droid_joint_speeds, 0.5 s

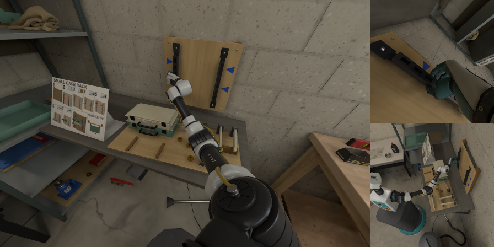R joints 51 42 62 11 -26 -77, 648 -702 279, 43 -90 3, 90 43 -7, 22, tips 16 32 124, 21 70 125, 4 69 125, -12 69 121, -27 67 109. Torso joints 296. Base. Head -51 36. Camera 84 -75 557, 46 -63 -62, -78 -63 6

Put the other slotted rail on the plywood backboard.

[0.15, -0.01, -0.17, 0.16, -0.01, -0.19, 0.92, 0.000, 0.000, 0.000, 0.000, 0.000, 0.000, 0.000, 0.000, 0.000, 0.000, 0.000, 0.000, 0.000, 0.000, 0.000, 0.000, 0.000, 0.000, 0.000, 0.00, 0.00]
